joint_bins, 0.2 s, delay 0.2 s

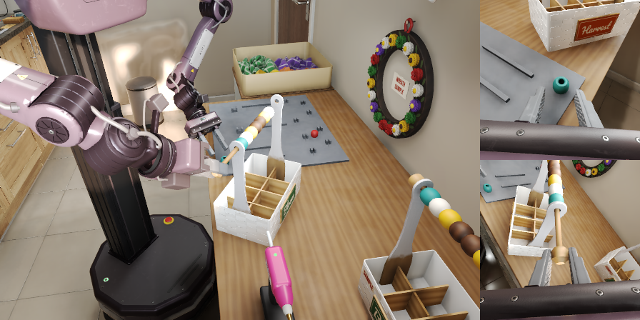R joints 69 63 -93 88 -32 30 12, 545 -198 271, 23 75 -62, 88 10 46, 23. L joints 16 44 -111 92 60 -21 -131, 297 135 47, 77 -29 -57, -35 -94 0, 42. Torso joints 887. Base. Camera 874 -604 656, -46 68 -57, 85 53 -5

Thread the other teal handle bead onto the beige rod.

128 128 128 128 128 128 128 31 128 126 129 125 126 128 130 98 128 128 128 128
